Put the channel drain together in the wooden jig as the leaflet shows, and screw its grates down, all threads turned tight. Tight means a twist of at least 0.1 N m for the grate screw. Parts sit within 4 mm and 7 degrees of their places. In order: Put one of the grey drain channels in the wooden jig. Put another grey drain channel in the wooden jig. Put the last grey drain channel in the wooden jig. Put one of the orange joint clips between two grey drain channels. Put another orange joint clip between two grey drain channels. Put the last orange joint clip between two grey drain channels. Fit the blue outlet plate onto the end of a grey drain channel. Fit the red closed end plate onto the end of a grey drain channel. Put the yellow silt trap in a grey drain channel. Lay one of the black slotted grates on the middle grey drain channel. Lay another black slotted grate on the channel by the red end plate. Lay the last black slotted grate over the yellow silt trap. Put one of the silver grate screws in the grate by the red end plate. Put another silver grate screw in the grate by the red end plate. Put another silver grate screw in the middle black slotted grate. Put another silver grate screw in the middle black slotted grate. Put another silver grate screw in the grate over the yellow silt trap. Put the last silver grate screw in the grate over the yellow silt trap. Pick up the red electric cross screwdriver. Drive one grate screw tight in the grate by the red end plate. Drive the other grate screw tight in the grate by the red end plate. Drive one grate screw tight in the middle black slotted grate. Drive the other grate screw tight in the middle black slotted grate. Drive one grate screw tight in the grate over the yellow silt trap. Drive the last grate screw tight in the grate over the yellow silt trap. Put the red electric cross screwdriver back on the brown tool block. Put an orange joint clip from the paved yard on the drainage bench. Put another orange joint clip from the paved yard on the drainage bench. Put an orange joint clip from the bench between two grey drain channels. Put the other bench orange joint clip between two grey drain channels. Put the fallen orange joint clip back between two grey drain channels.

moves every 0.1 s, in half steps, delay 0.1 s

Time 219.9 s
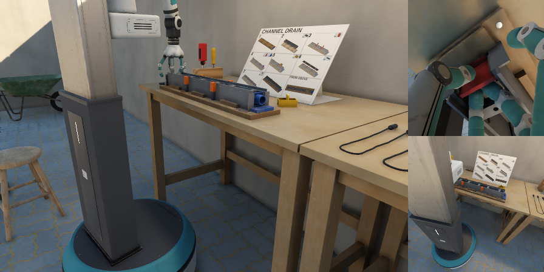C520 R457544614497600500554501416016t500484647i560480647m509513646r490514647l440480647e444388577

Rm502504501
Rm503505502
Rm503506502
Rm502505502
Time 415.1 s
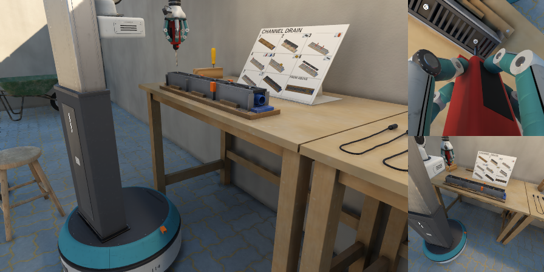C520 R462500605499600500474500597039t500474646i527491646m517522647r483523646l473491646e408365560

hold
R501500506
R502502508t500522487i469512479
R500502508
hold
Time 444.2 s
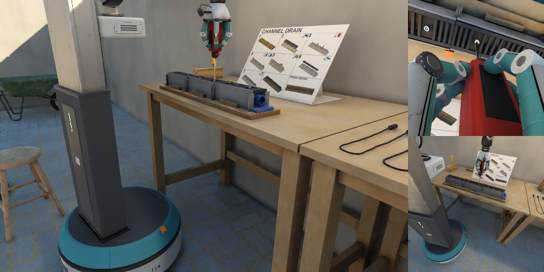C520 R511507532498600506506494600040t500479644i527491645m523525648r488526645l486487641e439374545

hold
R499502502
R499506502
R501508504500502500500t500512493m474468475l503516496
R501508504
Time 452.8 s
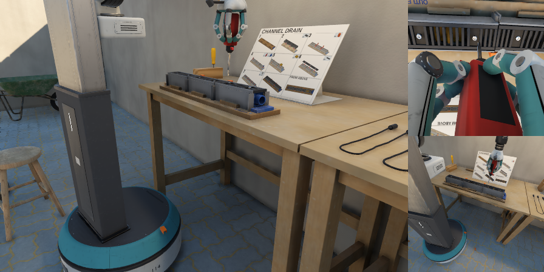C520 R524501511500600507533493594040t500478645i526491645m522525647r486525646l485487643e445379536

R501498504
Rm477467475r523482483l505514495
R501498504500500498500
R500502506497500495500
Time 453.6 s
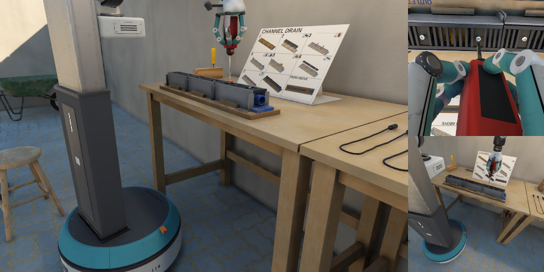C520 R524504511504600504533495594040t500478645i526491645m523524647r487525645l485487642e445379537

R500512502
R499506504
R499504504
hold
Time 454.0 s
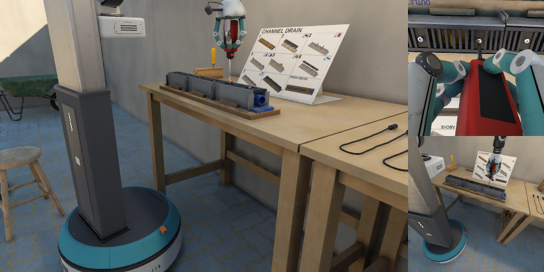C520 R524506511504600504533495594040t500478645i526491645m523524647r487525645l485487643e446380537

Rl505512495
hold
hold
hold
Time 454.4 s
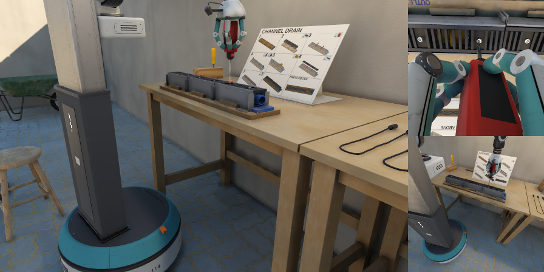C520 R524507511504600504533495594040t500478645i526491645m523524647r487525645l485487642e446380537

hold
R499504504
R499510504
R499514504
R499516504500502500500
R499516504i472516481m475468476l505511497
hold
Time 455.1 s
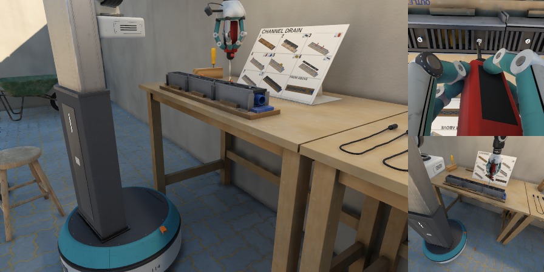C520 R524507511504600503533495594040t500478645i526491645m523524647r488526645l486487642e447380537

hold
R499514504500502500500
hold
R499514502
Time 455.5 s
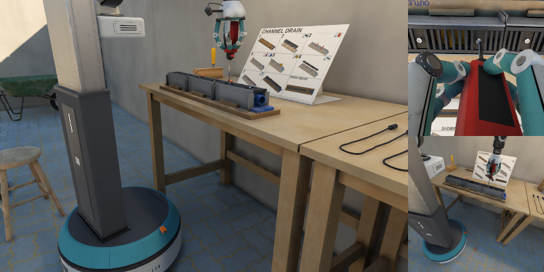C520 R524507511503600504534495594040t500478645i526491645m523524647r487526645l485487642e447381536

hold
R497514505500502500500
hold
R499514504
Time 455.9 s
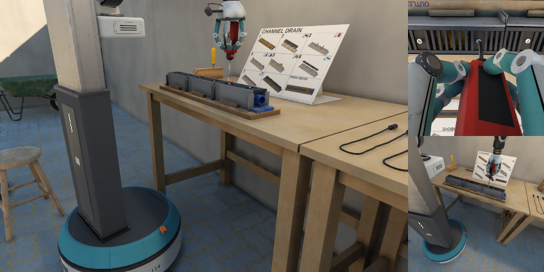C520 R524507511503600504535495594040t500478645i526491645m523524647r487526645l485487642e447381536

R497514505498502499500
hold
R499514504
hold
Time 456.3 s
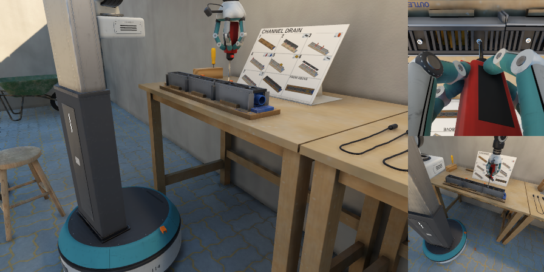C520 R524508511504600503535495593040t500478645i526491645m523524647r487526645l485487642e447381537

R499514502500502500500i473517481l505510496
R497514505
hold
R499514504
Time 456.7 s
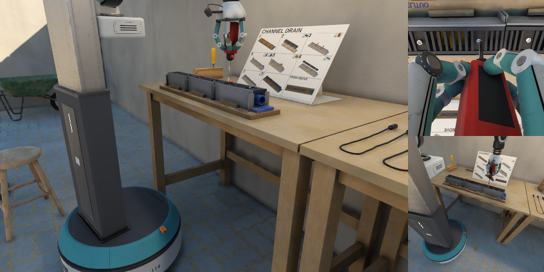C520 R524508511504600504536495593040t500478645i526491645m523524647r487526645l486487642e448381536

hold
R497514505498502500500
R497516505
R497516505500502500500
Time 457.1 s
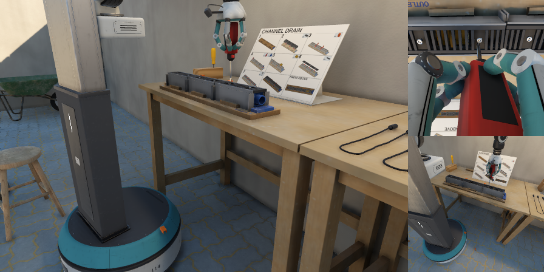C520 R525508511504600503537495593040t500478645i526492645m523525647r487526645l486487642e447381537

Rt500516490i472509484m474472480r512474484l514514489
hold
R497514505
Rt500516491i473508485m478469480r518478484l514516489
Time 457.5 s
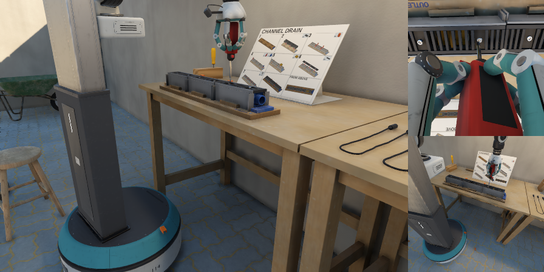C520 R525508511504600504538495593039t500479644i526493644m519527647r483523645l486486642e447381536

R497514503498502500500i473506485m481468480r520479483l514517488
hold
Ri473506485m481468480r520479484l513518489
hold
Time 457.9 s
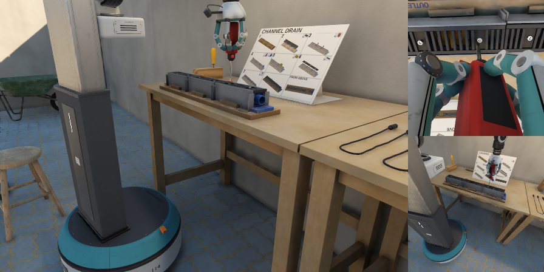C520 R525508511504600503538495592039t500479644i526492645m520526647r484524645l486486641e447381536

R497516505500502500500
R499516504
Ri473509484m476471480r515476484l514515489
hold
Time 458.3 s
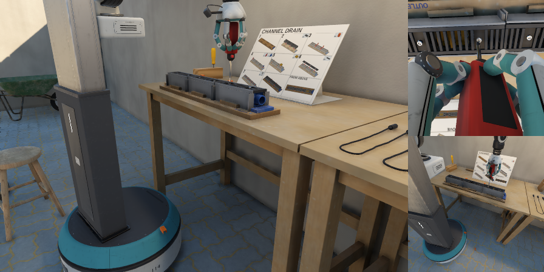C520 R525508511504600504539495592039t500479644i526492645m521526647r485524645l486486641e448381536

R497514503498502500500
hold
R497516505
hold
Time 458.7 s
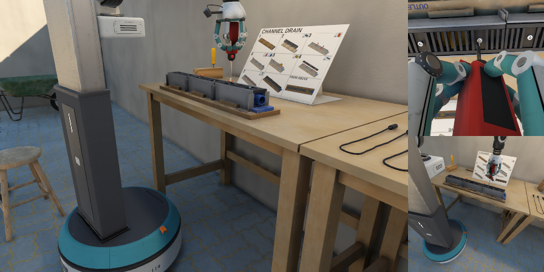C520 R525508511504600503540495592039t500479644i525494644m518527647r482523645l486485641e447381536

hold
R497516505500502500500
hold
hold
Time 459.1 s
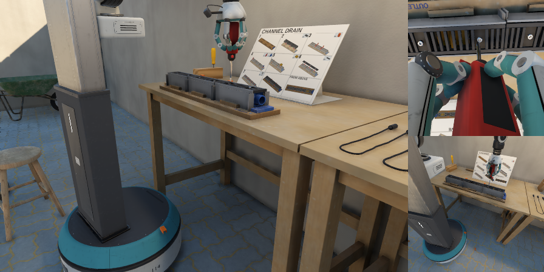C520 R525508511505600504541495591039t500479644i525494644m518527647r482523645l486485641e447381536

R497516503499502502500
hold
hold
hold
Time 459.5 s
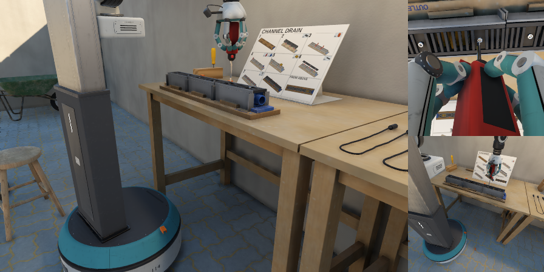C520 R525508511504600503541495591039t500479644i525494644m518527647r482523645l486485641e448381536

hold
hold
hold
R497514505
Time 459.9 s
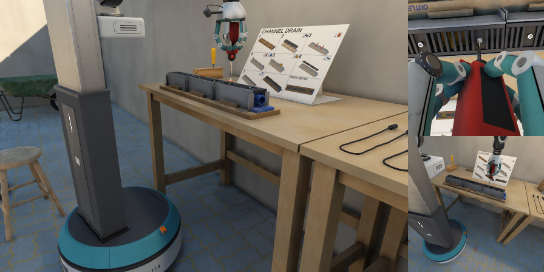C520 R525508511504600504541495591039t500479644i525494644m518527647r482523645l486485641e448381536

R497514505498502500500
R497516505
hold
hold
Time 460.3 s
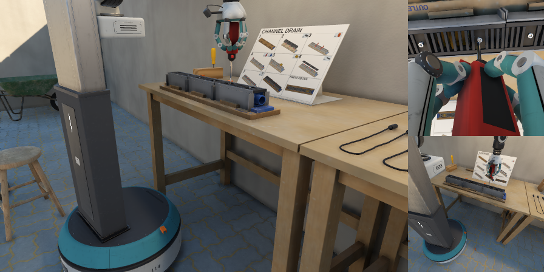C520 R525508511505600503542495591039t500479644i525494644m518527647r482523645l486485641e448381536

R497516503500502500500
hold
hold
R495516505
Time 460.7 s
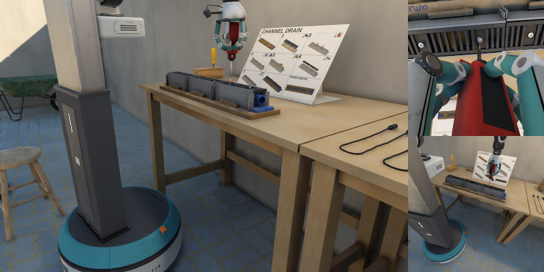C520 R525508511505600504543495590039t500479644i525494644m518527647r482523645l486485641e447381536

hold
R497516505499502502500
hold
hold
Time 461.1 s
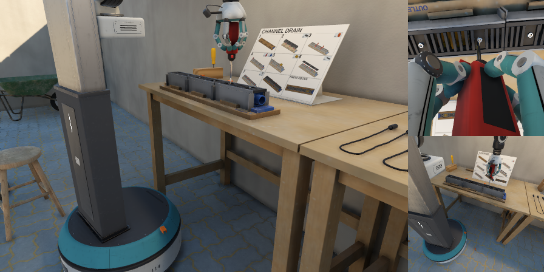C520 R525508511504600503544495590039t500479644i525494644m518527647r482523645l486485641e448381536

hold
R495516505500502500500
hold
hold
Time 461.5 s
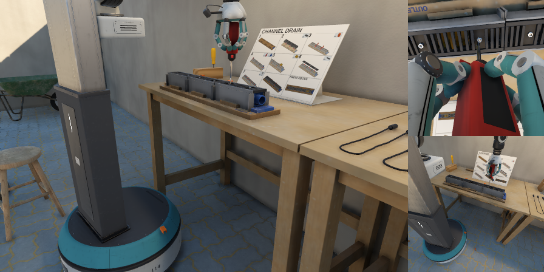C520 R525508511505600504545495589039t500479644i525494644m518527647r482523645l486485641e447381536

hold
hold
R497516505498502500500
hold
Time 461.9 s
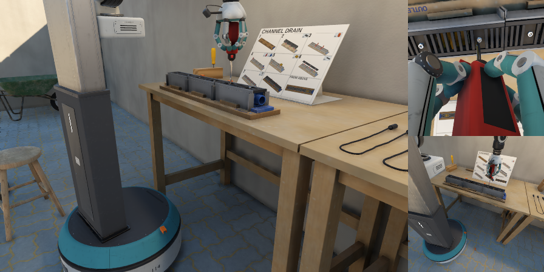C520 R525508511505600503545495589039t500479644i525494644m518527647r482523645l486485641e447381537

hold
hold
R497514503500502502500
hold
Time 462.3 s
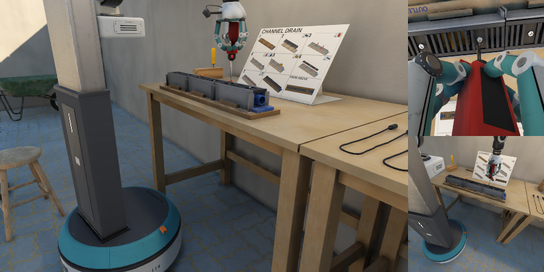C520 R525508511505600503546495589039t500479644i525494644m518527647r482523645l486485641e447381536

R497516505
hold
R495516505498502500500
hold
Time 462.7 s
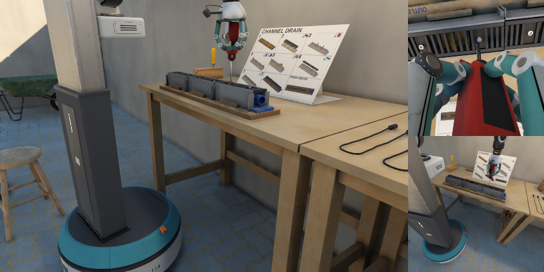C520 R525508511505600503546495588039t500479644i525494644m518527647r482523645l486485641e447381537

hold
R497514503
hold
hold
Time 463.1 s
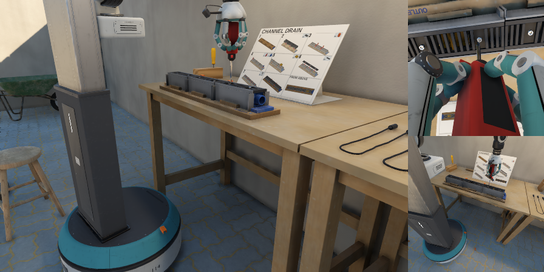C520 R525508511505600503547495588039t500479644i525494644m518527647r481523645l486485641e447381537

hold
R497512505
R497510505
R497506505498496500500
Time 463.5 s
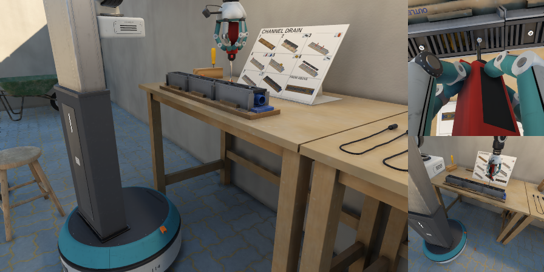C520 R525508511505600503547495588039t500479644i525494644m518527647r481523645l486485641e447381537

R497502503498490500500
R497500503498486500500
R499500502498484500500
R499500504500482498500
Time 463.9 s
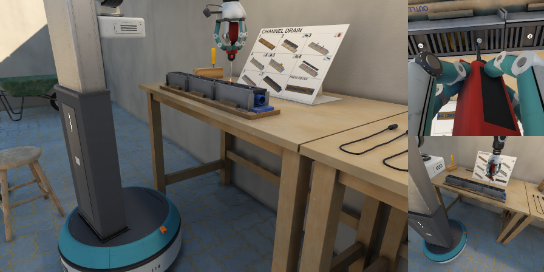C520 R524508511504600503540496592039t500479644i525494644m518527647r482523645l486485641e447380537

R499500504500482498500
R499498502498482500500
R501498504498482500500
R501498504498482499500
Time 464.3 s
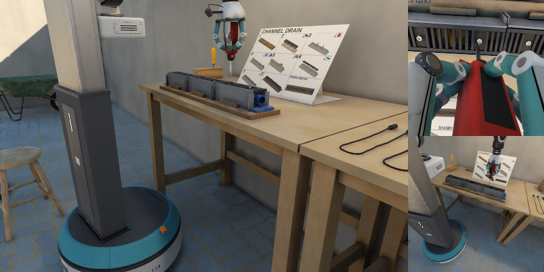C520 R524508511504600503527496596039t500479644i525494644m518527647r481522645l486485641e447380537

R499496502500484498500
R499496502500486500500
R500496502500490500500
R501498504
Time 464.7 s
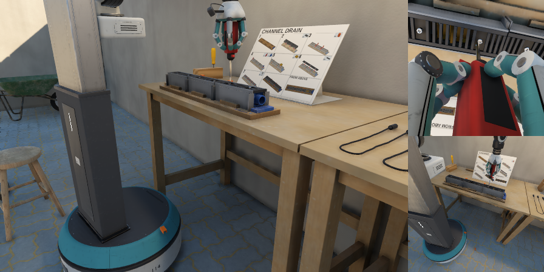C520 R524507511504600503515496599039t500479644i525494644m518527647r481522645l486485641e447380537

hold
hold
R499492504
R499486504
R499482502
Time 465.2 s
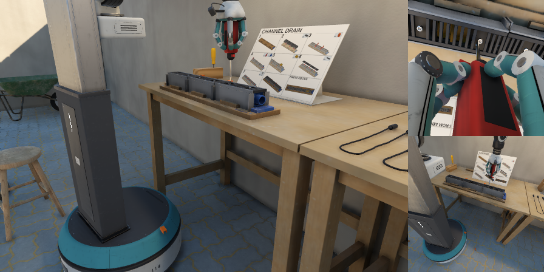C520 R524506511504600503514496599039t500479644i525494644m518527647r481522645l486485641e446380537

R499482502500504500500
R497482503502508501500
R497484503502508501500
R497486503502508501500
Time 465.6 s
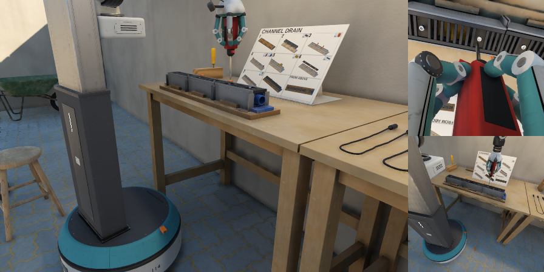C520 R524503511504600504518495598039t500479644i525494644m518527647r481522645l486485641e444378537

R497490503502508501500
R497494503502506501500
hold
R499498502500502502500
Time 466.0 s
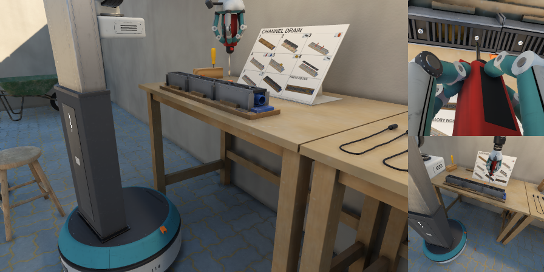C520 R523501511503600506523494597039t500479644i525494644m518527647r481522645l486485641e443378537

hold
hold
R500504502500500498500
R500508502
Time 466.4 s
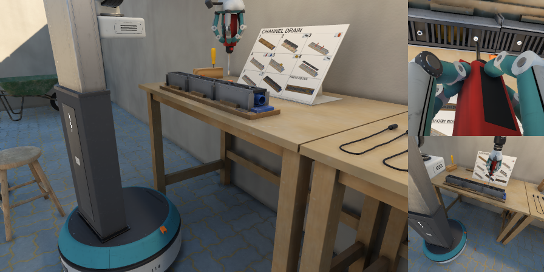C520 R523501511503600506524494597039t500479644i525494644m518527647r481522645l486485641e444378537

R500514502
R499518502
R499516504
R501510504
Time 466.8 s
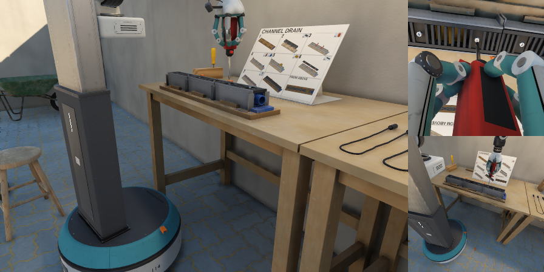C520 R523505511503600506524494597039t500479644i525494644m518527647r481522645l486485641e445379536

R501506504
hold
hold
hold
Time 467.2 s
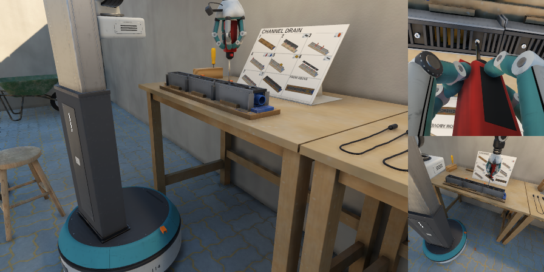C520 R523507511504600506524494597039t500479644i525494644m518527647r481522645l486485641e446380536

R499502502
R499506504
R499510504
R501512504500502500500
R501512504
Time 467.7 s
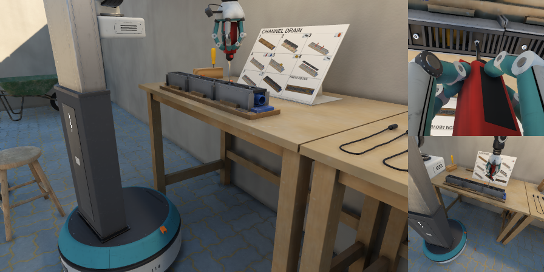C520 R523508511504600506524494597039t500479644i525494644m518527647r481522645l486485641e447381536

R499514504
hold
R499512504500502500500
hold
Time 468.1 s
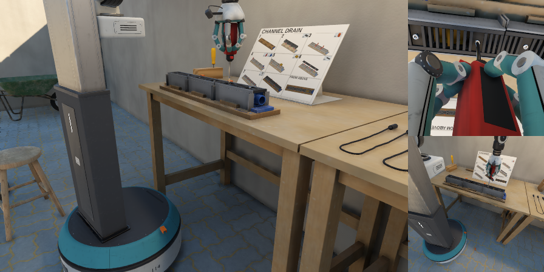C520 R523509511504600506524493597039t500479644i525494644m518527647r482523645l486485641e447381536

hold
R499514504
hold
R497514505500504500500
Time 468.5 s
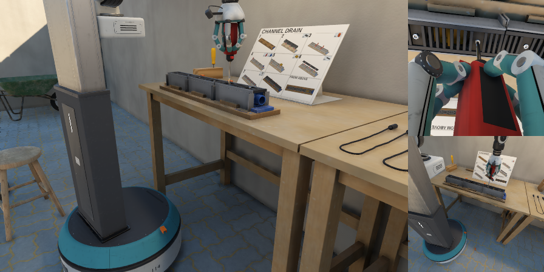C520 R524509511504600506525493597039t500479644i525493644m519527647r483523645l486486641e447381536

Ri474509485m476471481r515476485l514514490
hold
R501498504500500500500i474511485m473473480r512474485l515512490
Ri474512485m472473480r510473485l515510490
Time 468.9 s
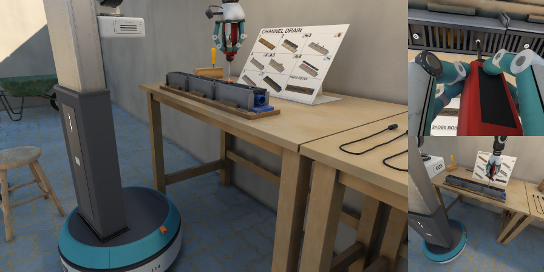C520 R524509511504600506524493597040t500479644i525491645m523525647r486525645l486488641e448381536

R499500502i473513484m471474479
hold
Ri474514484m470474479r509472485l515509490
hold
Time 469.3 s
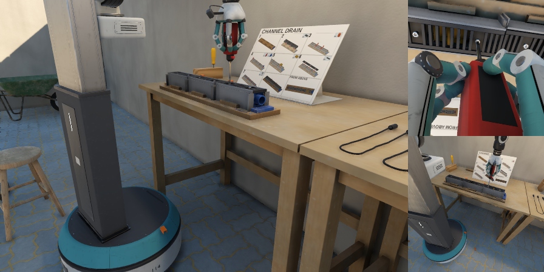C520 R524509511504600506523493597040t500478644i525491645m522525647r485525645l486487641e447381536

R499498502500502498500i474515483l515508489
R499498502500498498500
R499496502498492499500t501516491m470475479r509472485l515507490
R499496502498488499500
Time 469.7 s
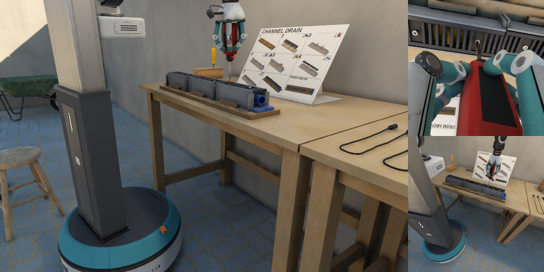C520 R524509511504600507519493598039t500478644i525492645m520526648r484524645l486487641e447381536

R500494502500488498500
R500494502500488498500
R502494501498486499500
R502494501498486499500t501516491i476512485m476472480r515475484
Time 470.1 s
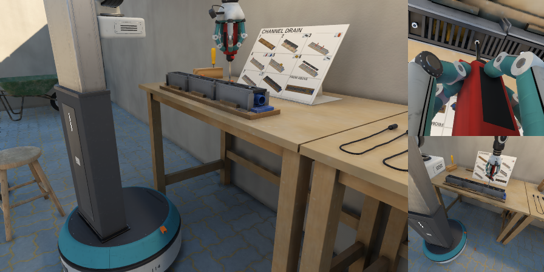C520 R524508511504600506504493600039t500478644i525495644m515528647r479521646l486484641e447381536

R502492501500486498500t501516491i476511485l515511490
R502492501500488498500i476510485m480471480r518477484l515513489
R502492501498490499500i476509485r520478484
R501492504498490499500i476507486m483470481r521479484l514515489
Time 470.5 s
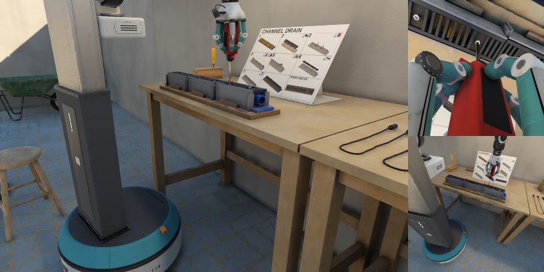C520 R524508511504600506493494600039t500478644i524497644m512529647r476519645l487483641e447381536

Rm484469481r522480484
Ri476505486m486468481r524481484l514517489
R499500502500500500500
Ri476505486m486468481r525481484l514518489
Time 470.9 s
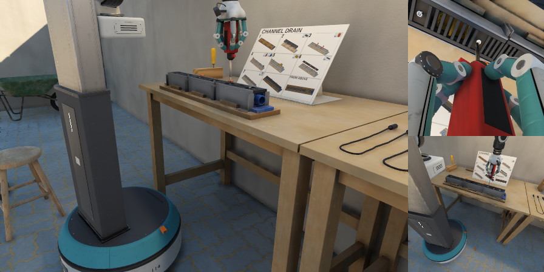C520 R524507511505600506490494599039t500478644i524496644m512529647r477519645l487483641e446380536

hold
R499494504i475505486m486467481r525482484
R499490504i475505485l513519489
R499484504
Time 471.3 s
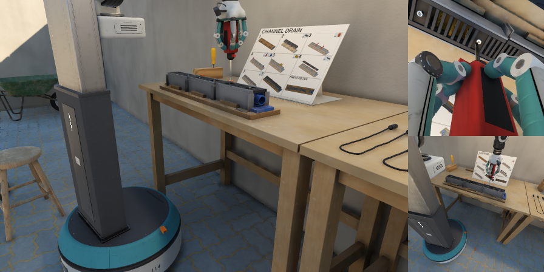C520 R524507511505600506490494599039t500478644i524495645m515528648r479521646l486484641e446380536

R499480504
R500472502
R503460497500502500500i473506484m482468479
R512452482500508502500
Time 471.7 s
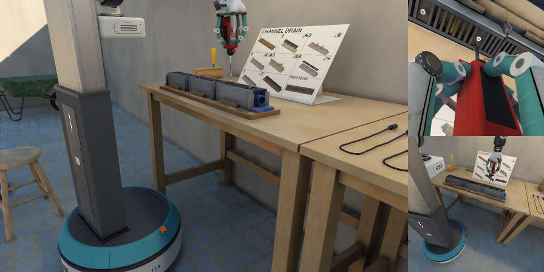C520 R524501510505600506491494599039t500478644i525494645m517527648r481522646l486484641e443378537

R526452463500516502500
R539470443500524502500
R546496430500530502500
R546516430500530502500
